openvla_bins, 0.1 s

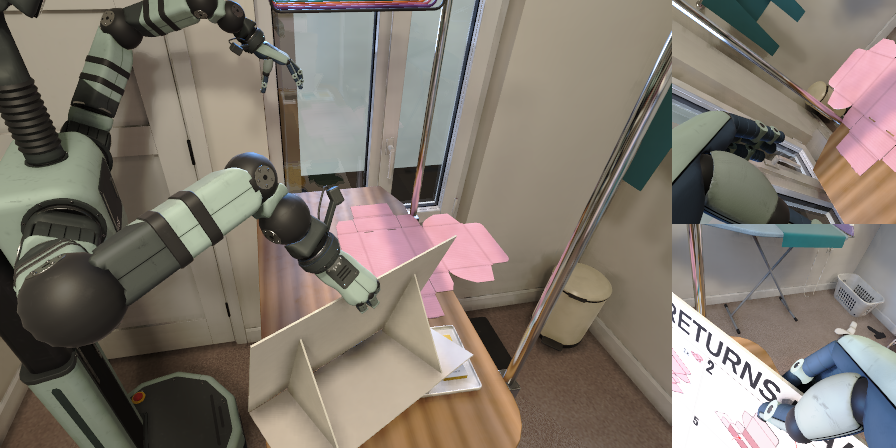R 49 111 641, 23 43 87, 72 53 -45, 0, tips 13 34 104, 17 44 105, 4 42 104, -11 39 102. L -145 -366 1044, 6 78 62, -98 16 -11, 81, tips 13 10 103, 18 -89 104, 3 -89 105, -11 -90 102. Base. Camera 1661, 1 -80 -60

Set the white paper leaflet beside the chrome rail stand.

134 137 117 128 137 134 0 128 128 128 128 128 128 128 128 128 128 128 128 128 128 128 128 128 128 255 128 128 128 128 128 128 128 128 128 128 128 128 128 128 128
